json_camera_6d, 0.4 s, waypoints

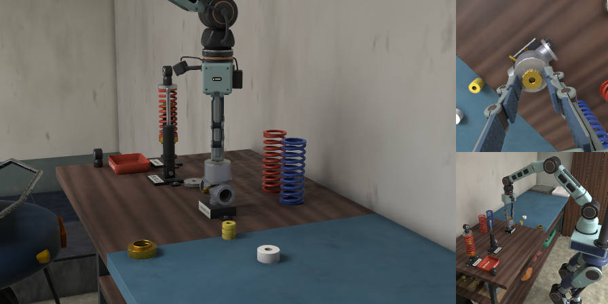R -22 -8 1294, 0 97 24, 2 -24 97, 37. Base. Camera 441, 1 -97 -24
{"arm": {"position": [-0.022, -0.008, 1.294], "rotation": [-1.000, -0.007, 0.014, 0.016, -0.240, 0.971], "gripper": 0.037}, "base": [0.000, 0.000, 0.000]}

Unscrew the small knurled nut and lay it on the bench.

{"arm": {"position": [-0.022, -0.008, 1.293], "rotation": [-0.607, -0.193, 0.771, 0.795, -0.148, 0.589], "gripper": 0.037}, "base": [0.000, 0.000, 0.000]}
